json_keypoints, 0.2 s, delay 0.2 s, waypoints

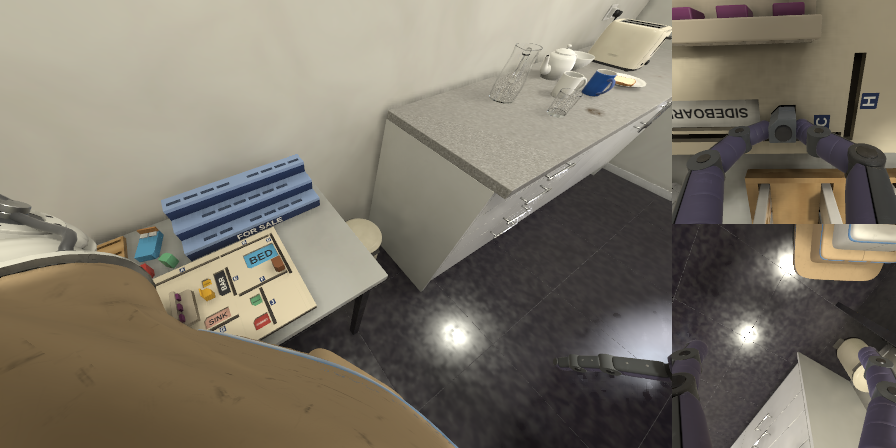R 281 -301 280, 0 0 -100, 0 100 0, 126, tips 0 -74 146, 0 74 147. L -20 518 40, 2 1 -100, -49 -87 -2, 15, tips 0 15 145, 0 -17 146. Base. Head 29 52. Camera 81 37 663, 54 30 -79, 48 -88 0
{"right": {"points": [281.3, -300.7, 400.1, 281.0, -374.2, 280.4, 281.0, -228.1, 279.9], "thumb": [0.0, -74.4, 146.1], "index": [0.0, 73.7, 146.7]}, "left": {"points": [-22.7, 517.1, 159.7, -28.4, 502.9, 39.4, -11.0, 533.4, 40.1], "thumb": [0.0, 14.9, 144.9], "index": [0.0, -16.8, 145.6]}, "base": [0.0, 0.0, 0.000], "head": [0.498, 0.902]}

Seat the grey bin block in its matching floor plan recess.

{"right": {"points": [281.1, -301.8, 399.7, 280.9, -375.1, 279.8, 280.9, -229.0, 279.6], "index": [0.0, 73.6, 146.8]}, "left": {"points": [-22.0, 517.4, 151.7, -24.8, 509.1, 31.6, -14.5, 527.2, 31.9], "thumb": [0.0, -10.3, 131.0], "index": [0.0, 20.8, 123.3]}, "base": [0.1, -0.1, 0.000], "head": [0.495, 0.903]}
